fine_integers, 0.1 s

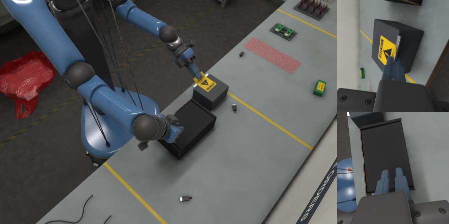R 622 -7 965, -6 61 -79, 100 9 0, 13. L 447 268 890, 82 10 -56, -56 -7 -83, 0. Base. Camera 949 -319 1774, -42 34 -84, 64 77 0
62156,-666,96468,-17419,-19123,-5981,1297,44691,26780,88989,-17175,15130,-8012,30,0,0,0

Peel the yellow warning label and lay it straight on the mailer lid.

62174,-654,96446,-17420,-19124,-5979,1297,44510,26692,88770,-17248,15205,-7937,0,-6,-5,-1
